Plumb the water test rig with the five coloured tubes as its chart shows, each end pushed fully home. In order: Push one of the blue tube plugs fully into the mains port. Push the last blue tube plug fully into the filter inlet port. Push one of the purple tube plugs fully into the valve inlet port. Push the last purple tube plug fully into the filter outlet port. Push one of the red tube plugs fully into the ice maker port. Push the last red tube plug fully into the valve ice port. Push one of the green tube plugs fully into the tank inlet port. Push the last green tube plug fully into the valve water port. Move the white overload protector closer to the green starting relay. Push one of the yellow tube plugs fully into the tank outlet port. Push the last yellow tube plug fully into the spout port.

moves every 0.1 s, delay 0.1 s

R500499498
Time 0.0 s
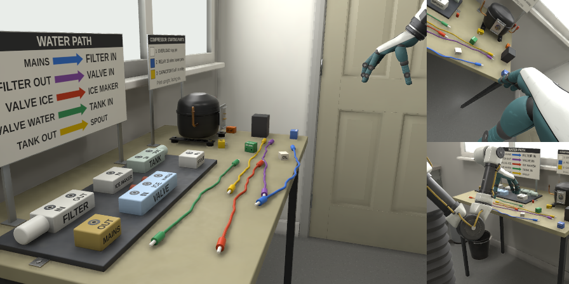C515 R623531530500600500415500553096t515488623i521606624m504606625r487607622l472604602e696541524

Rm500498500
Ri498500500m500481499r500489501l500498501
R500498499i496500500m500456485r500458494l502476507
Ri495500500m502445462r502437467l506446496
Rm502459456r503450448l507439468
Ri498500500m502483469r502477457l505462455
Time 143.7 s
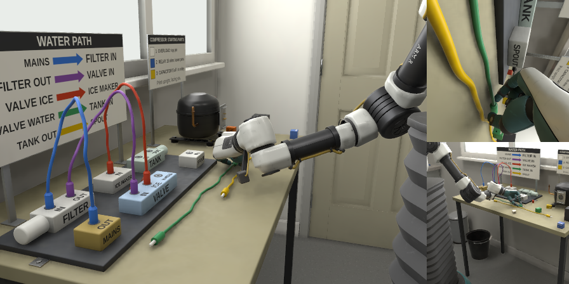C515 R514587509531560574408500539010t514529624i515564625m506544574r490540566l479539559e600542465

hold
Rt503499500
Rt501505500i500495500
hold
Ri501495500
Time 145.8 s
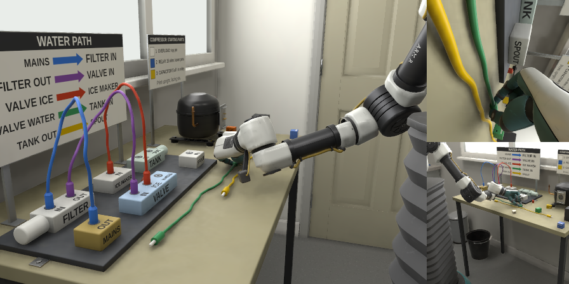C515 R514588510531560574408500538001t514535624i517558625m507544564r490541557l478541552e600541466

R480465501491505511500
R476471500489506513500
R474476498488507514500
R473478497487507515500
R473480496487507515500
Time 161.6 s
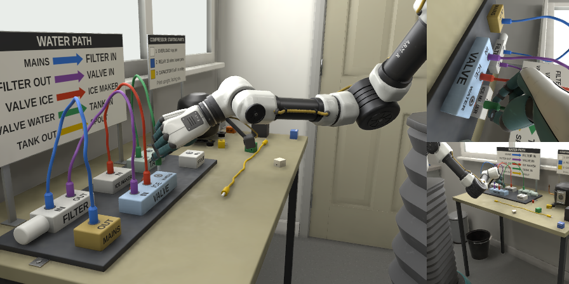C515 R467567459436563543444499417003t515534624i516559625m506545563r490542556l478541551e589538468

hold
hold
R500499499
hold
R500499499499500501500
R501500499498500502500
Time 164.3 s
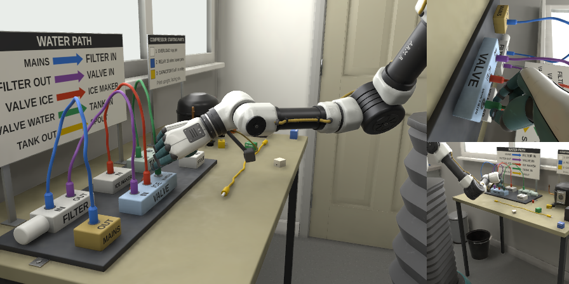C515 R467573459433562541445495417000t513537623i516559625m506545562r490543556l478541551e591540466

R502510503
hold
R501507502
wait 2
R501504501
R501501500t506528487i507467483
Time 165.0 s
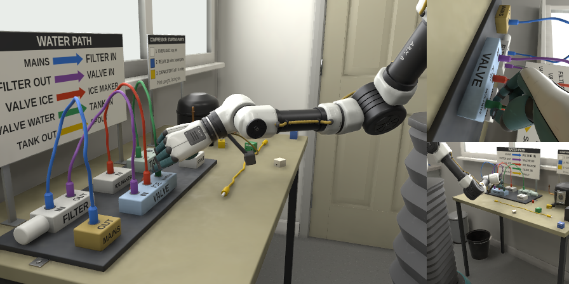C515 R468574460432561540445494417000t513538623i515560625m506545562r490543556l478541551e591540466

R500500500t502510497i502488496
R500498500t500499500i500501500
Rt500497500i500503500
R500498499t500496500i500505500
Rt501492500i500505499m500499505r500499502l500500503
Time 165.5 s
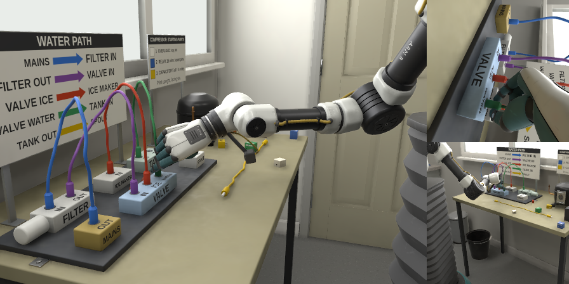C515 R468574460433562541445495417004t513535623i515564626m506545562r490543556l478541551e591540466

R502496498500500499500m500499504r500498506l500499503
R509493494498500496500t501496501i499500500m500499507r500499504l501498506
R517491491497500493500
R520492492495499488500i500498500m500501504r500500502l500500503
R517494496494499485500t501500500m500501503l500500502
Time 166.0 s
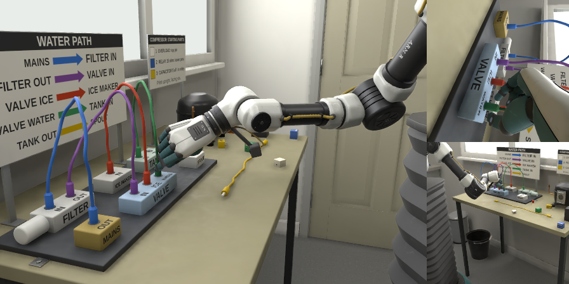C515 R472572458438568539444496417012t514528624i515567625m506544570r490541561l479539557e593538469

R515496498494498482500m500500502r500500502
R513498498494498482500m500500502r500500502
R513500499494499482500m500500502r500500502l501500501
R513503500493500482500r500500502
R513506502493500483500
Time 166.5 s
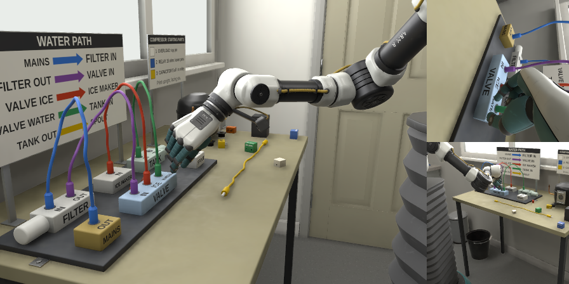C515 R480573457460587530446504416012t515528624i515566625m507544573r490541564l479539559e589528478

R513506503493500483500m500499501r500499501
R515506503492500483500
R515503502492499483500
R515499501493499485500
R512495499494498489500
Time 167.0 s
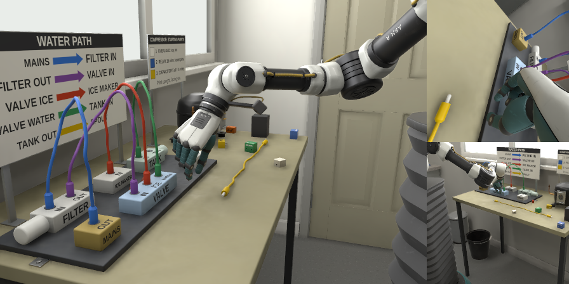C515 R488576458486598517449508415011t515528624i515566625m507543574r490540566l479539559e584523481

R508496498497499493500
R504497499499499497500
hold
hold
R500499499
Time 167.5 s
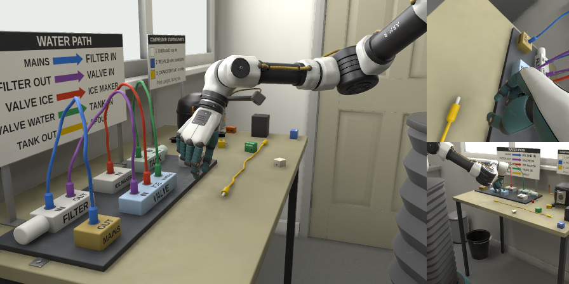C515 R491575458494599513451509413011t515528624i515566625m507543574r490540566l479539559e583520482

hold
hold
R500499499
hold
R500499499
R500499499
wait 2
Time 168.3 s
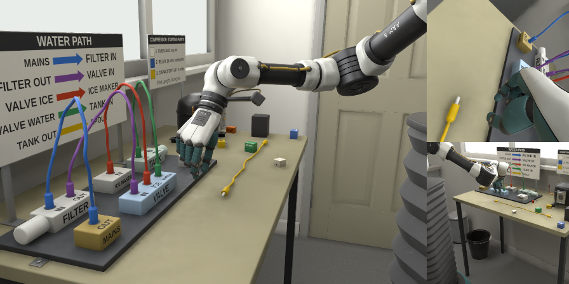C515 R491576458494599513451509413011t515528624i515566625m507543574r490540566l479539559e582521482

B501500496
B503498486
B506496471
B509494455
B511493442
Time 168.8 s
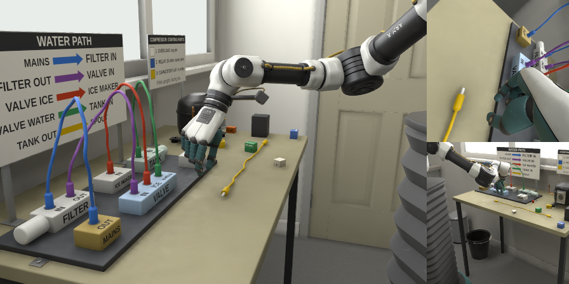C515 R494575465495599514446509416011t515528624i515566625m507543574r490540566l479539559e586521483

B513491432
B514490427
B515490426
B514491427
B513491433
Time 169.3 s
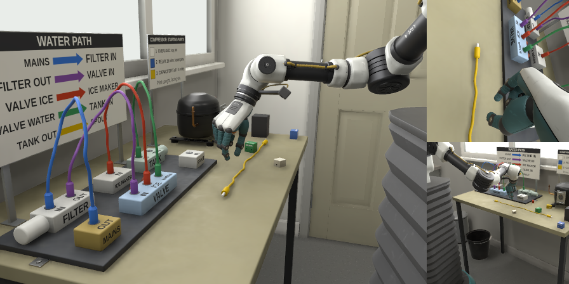C515 R513576495498599514427508432011t515528624i515566625m507543574r490540566l479539559e606521490

R500498498 B511493444
B509494456
B506497470
B503498486
hold
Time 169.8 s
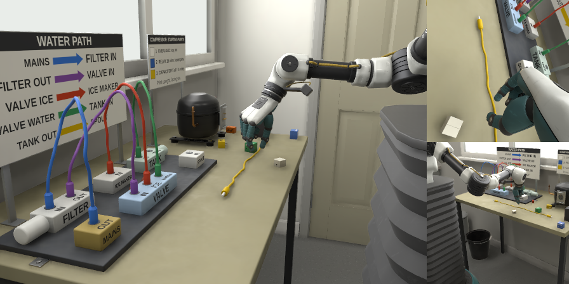C515 R530576512501599514417508445011t515528624i515566625m507543574r490540566l479539559e622521492

hold
hold
hold
R506496500497499498500t500494500i500505500
R514493501493498497500t500489500i500510500
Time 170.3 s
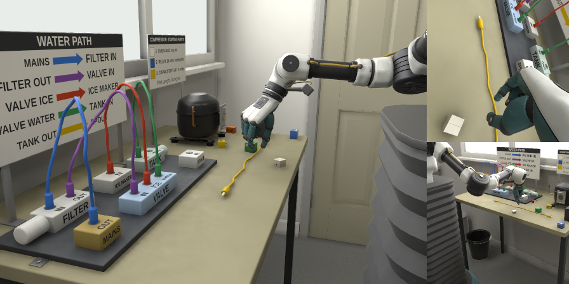C515 R530576512501599514417508445012t515528624i515566625m507543574r490540566l479539559e623521492

R521493502490497495500
R523496502488496495500
R521500500486495494500i500502500
R518502500486495494500
R517503499489497496500
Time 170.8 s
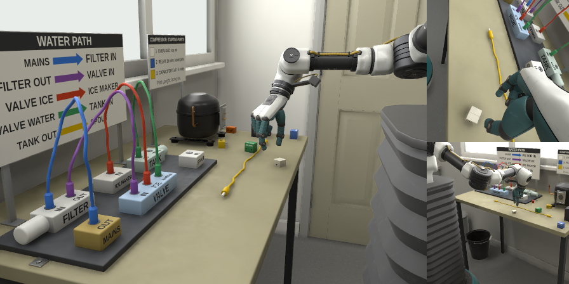C515 R541574512509600495421504439027t515517624i515576625m507543574r490540566l479539559e624512497

R516504499493499499500
R512502499
R505500499499500500500
hold
hold
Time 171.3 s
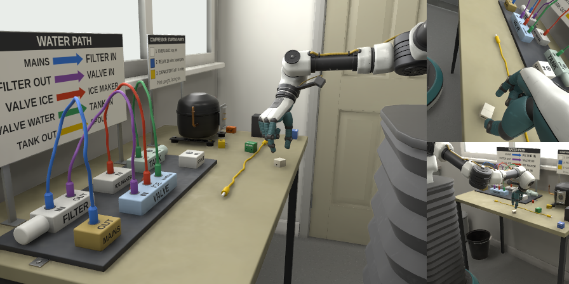C515 R546576512511599487422500437027t515517624i515576625m507543574r490540566l479539559e625511497

R500509499t500501500
R500518499t500506500i500495500m500500499
R499523498499499500500t500501500i500500501m499500500
R499520499t500505500i500495500m500500499
R499514499t500504500i500496500m500501500
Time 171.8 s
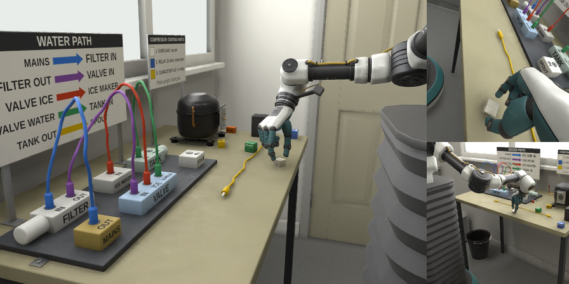C515 R546583512511598486423499437023t515520624i515574626m506543574r490540566l479539559e623517495

R500506499i500494499
R500500499t500504500i500495500m500500501
Rt500504500i500495500
Rt500504500
Rt500504500i500495500
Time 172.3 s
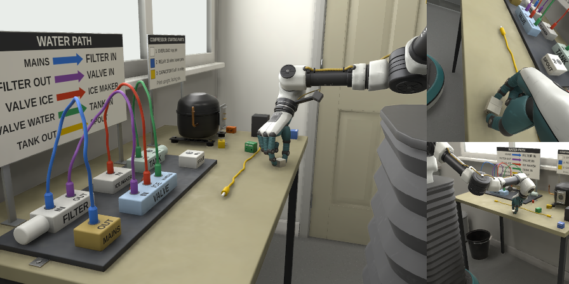C515 R546586512511598486423500436014t515526624i515567625m506543574r490540566l479539559e621521493

Rt500499500i500499500
Rt500505499i500494499m500500499
R500499499t501511497i502489497m500500497r500500497l500500498
Rt501515496i502486496
Rm500500497r500500497l501500497
Rt501515496i502486495m500500497r500500497
Rm500500497l501501498
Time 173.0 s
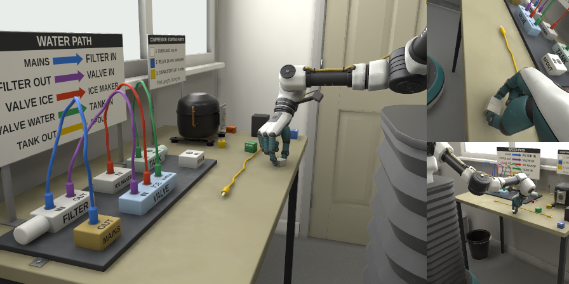C515 R546586512511598486423500436010t515528624i516564625m507543571r490540563l479539557e621521492

Ri502486496m500500497r500500497l500500498
hold
R501498499m500500497r500501497l500500498
hold
Rm500500497r500501498l500501498
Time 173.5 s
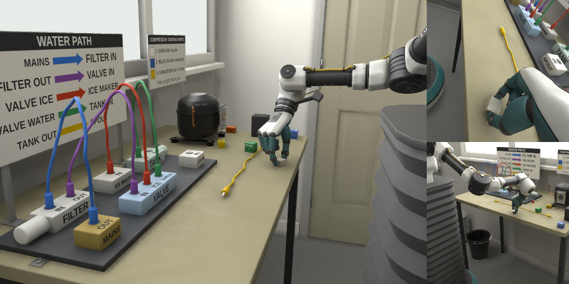C515 R546586512511598486423500436010t515528624i516564625m507544566r490540559l479540554e621521493

R500498498
hold
R500498499m500501498r500501499l500501499
R499495500501503499500
R498490502502508498500
R497488504502513497500m500501500r500501499
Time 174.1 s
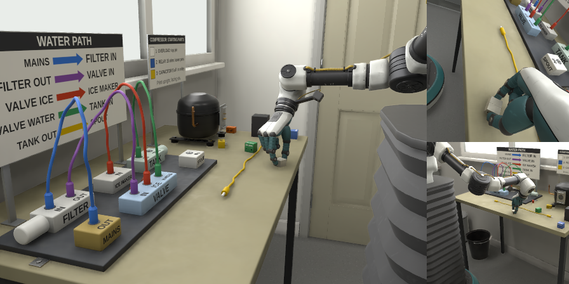C515 R546586512511598486422500437011t515528624i516564625m507544563r490542557l478541552e621520493

R496491505502517496500
R495495505502519496500
R494497505502520496500
R494498504502520497500
R494498504502520497500
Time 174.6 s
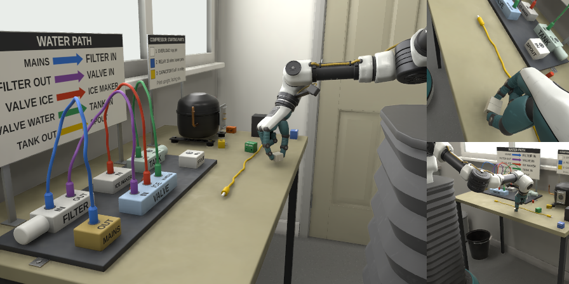C515 R544583515514598486408507461011t515528624i516564625m507545563r490542556l478541551e626515495

R495498503502520497500
R495498503502520497500
R496497502502520497500
R497497502502520497500
R498496502502520497500
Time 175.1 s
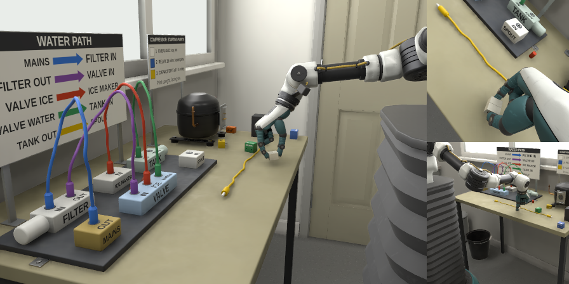C515 R541582517514598484401513495011t515528624i516564625m507545563r490542556l478541551e629513495

R498496502503520497500
R499496503503519498500
R500497503503520499500
R502497503503520499500t503514496
R503497503504520500500
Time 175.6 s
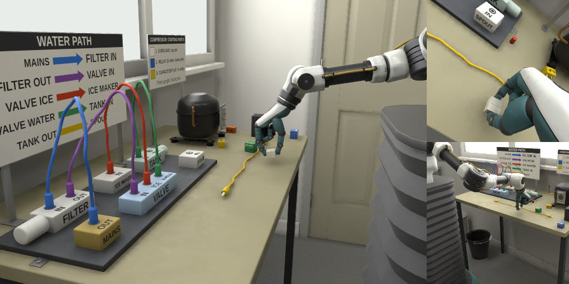C515 R541581519512598484406516528011t515528624i516564625m507545563r490542556l478541551e632513494

R504497504504520501500
R505497504503519502500
R505498504502519502500
R506499503502520503500
R507500503502521503500
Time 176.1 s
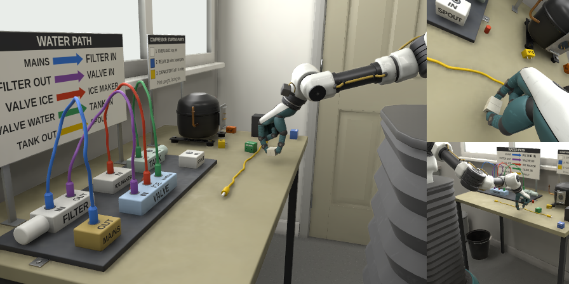C515 R543581522506599486420513558011t517529624i516564625m507545563r490542556l478541551e636511494

R509500504502520503500
R509500504502520503500t500514496
R509500504502520503500
R509501504501520504500
R509501505501520504500
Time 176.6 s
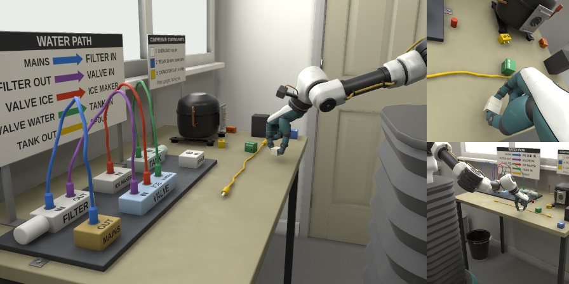C515 R546581524496599489444507583011t516529624i516564626m507545563r490542556l478541551e640511492

R510502506501519504500
R510503506502519504500
R510505506502518504500
R508507504502516504500
R505507502501510502500
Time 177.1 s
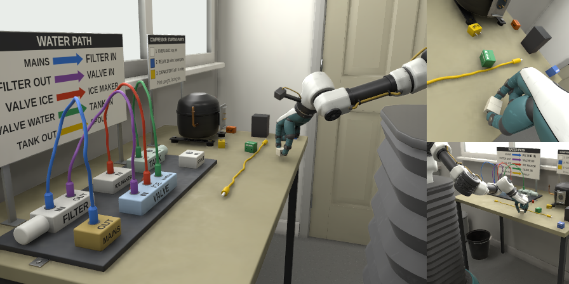C515 R551583527486599495473501596011t516529624i516564626m507545563r490542556l478541551e642516488

R502506501501505501500
R499503500
hold
hold
hold
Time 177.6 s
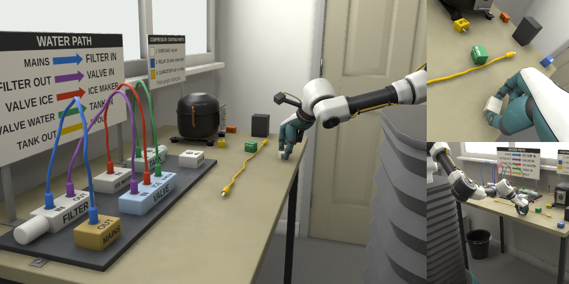C515 R552586528483598497483500599011t516529624i516564626m507545563r490542556l478541551e642523484

Rt501510498i501489497
Rt500504499i500496499
Rt500499500i500501500
Rt500497500i500503500
Rt500495500i500505500
R500498499t500493500i500507500m500499505r500500503l500499501
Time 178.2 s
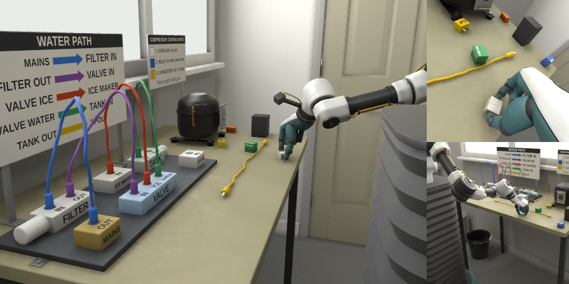C515 R552586528483598497483500599014t515527624i515566626m507545563r490542556l478541551e642523484

Rt500496500i500505500m500499506r500499504l501498505
Rm500500506r500498507l500499504
Rm500500506r500500504l500499503
Rr500500504l500500502
Rm499499504
